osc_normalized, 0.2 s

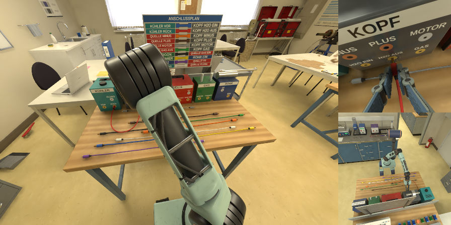R 661 233 58, 57 2 -82, 2 -100 -1, 14. Base. Head -9 41. Camera 3 122 546, 74 -11 -66, -15 -99 0

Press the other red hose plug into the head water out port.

[0.055, 0.005, -0.003, 0.000, 0.000, 0.000, 1.00, 0.000, 0.000, 0.000, 0.000, 0.000]
